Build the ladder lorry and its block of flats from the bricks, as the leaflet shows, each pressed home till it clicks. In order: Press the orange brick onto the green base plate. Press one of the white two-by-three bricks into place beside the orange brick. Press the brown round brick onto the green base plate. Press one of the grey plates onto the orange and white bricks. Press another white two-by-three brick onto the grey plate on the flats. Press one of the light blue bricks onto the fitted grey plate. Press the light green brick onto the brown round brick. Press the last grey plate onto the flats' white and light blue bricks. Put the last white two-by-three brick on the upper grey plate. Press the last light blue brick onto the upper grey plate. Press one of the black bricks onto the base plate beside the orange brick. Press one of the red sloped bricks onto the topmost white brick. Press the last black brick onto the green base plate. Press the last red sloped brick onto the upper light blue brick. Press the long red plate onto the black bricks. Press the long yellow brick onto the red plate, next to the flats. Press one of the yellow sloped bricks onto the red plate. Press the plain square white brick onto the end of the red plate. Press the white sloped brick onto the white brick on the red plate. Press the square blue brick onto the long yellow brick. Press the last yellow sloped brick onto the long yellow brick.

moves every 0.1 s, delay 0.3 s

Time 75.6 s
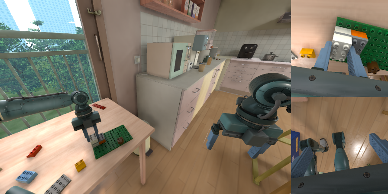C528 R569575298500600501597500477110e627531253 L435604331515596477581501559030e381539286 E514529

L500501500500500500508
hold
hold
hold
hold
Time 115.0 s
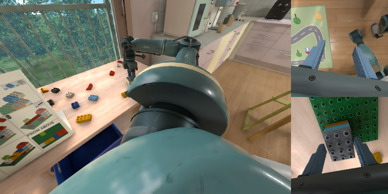C544 R477593390499600500551501414054e545537357 L401554214500600500586500551055e416507142 E429545

R475482509497510505492
R461487514496516508500
R453493516496519510500
R448497518497521512500
R447498518497522512500
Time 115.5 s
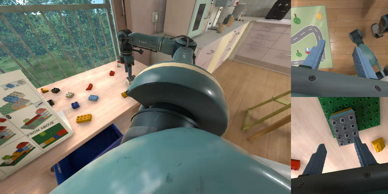C544 R470585393493600498543501410049e541537359 L401554214500600500586500551055e416507142 E429545

R447499519498522513500
R447499519500522513500
R448500519501522513500e470499502 Le500500500
R449502518502521512500
R453503517502519511500
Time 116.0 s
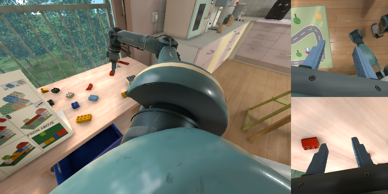C544 R440583403469595499502500400046e521538363 L401554214500600500586500551055e416507142 E429545

R460505514503517510500
R469507511503513508500
R479508508502509505500
R489508505501505503500
R495506502
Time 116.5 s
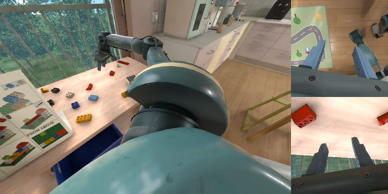C544 R418585410455588514470500404046e507539363 L401554214500600500586500551055e416507142 E429545

R499503501
hold
hold
hold
B501499503
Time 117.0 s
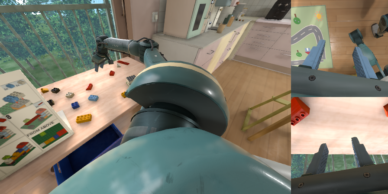C544 R415588411453587517466500406046e504540363 L401554214500600500586500551055e416507142 E429545

B503498512
B505495524
B508492538
B510490550
B513489559
B514487567
B516485573
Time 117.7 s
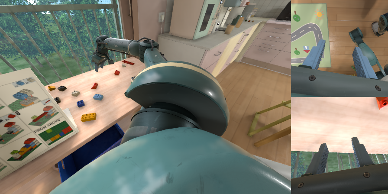C544 R415588411453587517466500406046e504540363 L401554214500600500586500551055e416507142 E429545

B516485579
B517485580
B517485579
B516485575
B515486570
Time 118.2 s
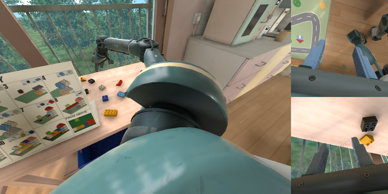C544 R415588411453587516466500406046e504540363 L401554214500600500586500551055e416507141 E429545

B513488563
B511490553
B509492542
B506494530
B503496517
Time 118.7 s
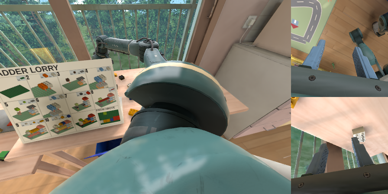C544 R415588411453587517466500406046e502540363 L401554214500600500586500551055e418507141 E429545

hold
hold
hold
hold
hold
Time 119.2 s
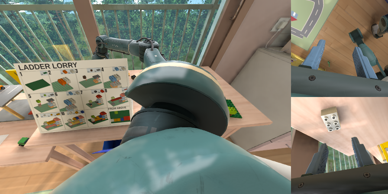C544 R415588411453587517466500406046e505540363 L401554214500600500586500551055e416507142 E429545

R501507502e500498500 Le499496499
R502513503
R503517503500501500500
R503516503
R502511503
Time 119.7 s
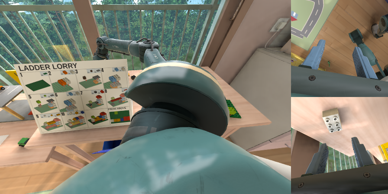C544 R415591412453587517466500406046e504541363 L401555214500600500586500551055e416508142 E429545

R501506502
hold
hold
R500500500
hold
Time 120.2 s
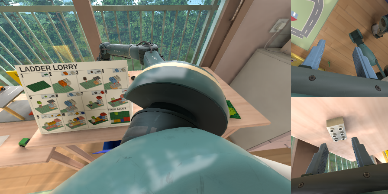C544 R416597413453587517465500406046e504543362 L401556214500600500586500551055e416508141 E429545

R500501500
R500504500
R499508500500499500500
R499512500
R499515499
R500514499
R500511500
R501507501
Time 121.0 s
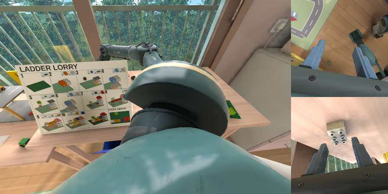C544 R416601413453587517466500406046e503545362 L401556214500600500586500551055e416508141 E429545

R500504500
hold
R500501500
R500501500500500500460
R500500500500500500460
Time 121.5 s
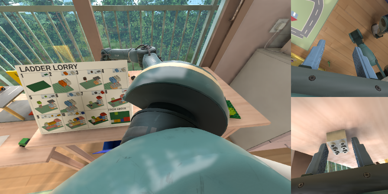C544 R416605413453587517466500406046e503546362 L401556214500600500586500551055e416508141 E429545

R500500500500500500460
R500500500500500500465
hold
hold
hold
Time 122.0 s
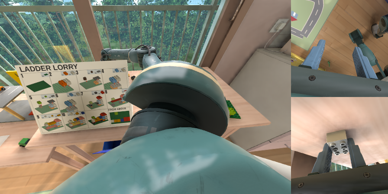C544 R416605413453587517466500406031e503546362 L401556214500600500586500551055e416508141 E429545

hold
R500491500
R501483498
R505476490500502499500
R510476478499503497500
R514476467498504496500
R517478461497505495500
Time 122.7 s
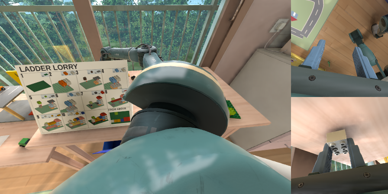C544 R416601412453587517466500406030e505544363 L401556214500600500586500551055e416508141 E429545

R519479458497506495500
R519480457497506495500
R517483459497505495500
R516487463497505496500
R513493469498504496500
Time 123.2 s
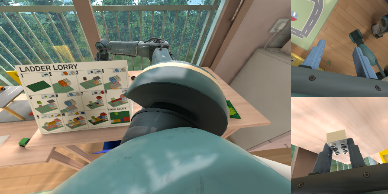C544 R424589394461590518458500409030e519539363 L401556214500600500586500551055e416508141 E429545

R510499476498503497500
R506503485
R503505493499501499500
R501504498
hold
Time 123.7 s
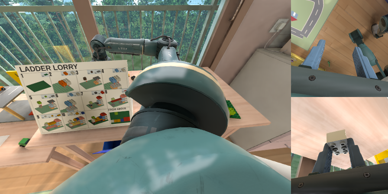C544 R432584378468593518451500413030e524538363 L401556214500600500586500551055e416508142 E429545

hold
hold
B500500497
B499501488
B498502475
B497503461
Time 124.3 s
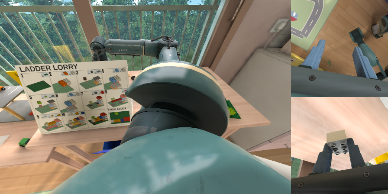C544 R432586377469593518450500413030e524538363 L401556214500600500586500551055e416508142 E429545

B497504449
B496505440
B495506431
B495506426
B495506422
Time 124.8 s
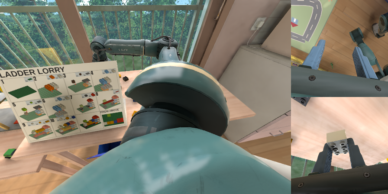C544 R432586377469593518450500413030e527538362 L401556214500600500586500551055e414508143 E429545

B495506421
B495506422
B495506427
B495506433
B496505441
